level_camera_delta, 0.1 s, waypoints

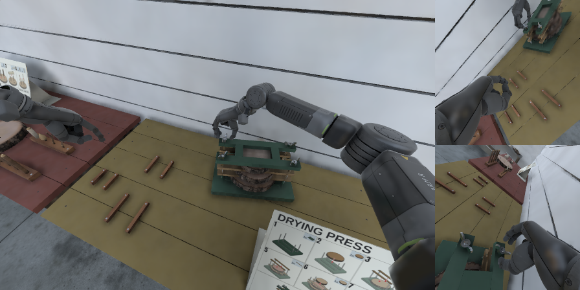R 32 474 495, 0 100 0, -91 0 42, 38, tips 15 21 124, 24 73 126, 6 73 126, -10 40 66, -22 39 59. L -384 347 314, -11 98 -17, -53 -21 -82, 0, tips 33 -78 94, 28 -110 121, 5 -40 64, -10 -37 59, -22 -37 55. Base. Camera 684, 0 73 68, 100 0 0

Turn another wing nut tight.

R500515500500495500489t500504500i500492500m500492500r500501499l500500500 L500501500500501500500t500500500i501501500m500500500r500500500l500500500 B500500500
